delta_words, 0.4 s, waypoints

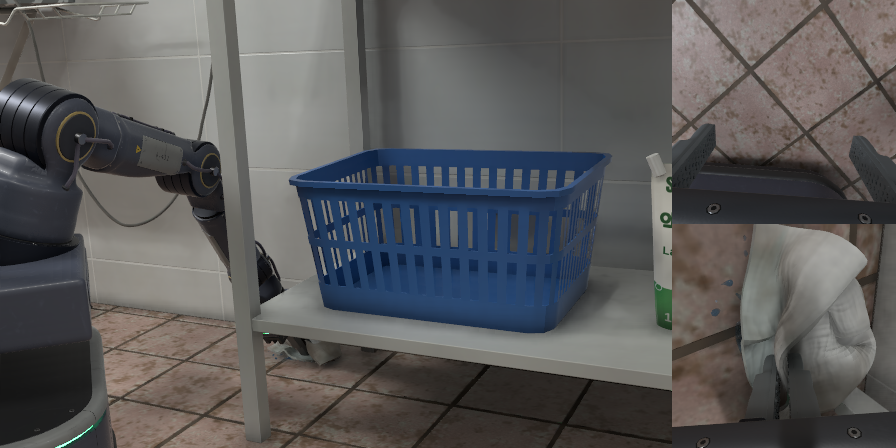R -105 667 1725, 42 85 32, 46 -50 73, 7. L -654 383 1503, 0 100 0, 96 0 28, 110. Camera 689, -1 23 97, 100 6 0

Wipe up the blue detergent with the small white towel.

R left 18 down 1 near 23 tipnear 6 tipleft 4 open 1 L right 0 tipaway 0
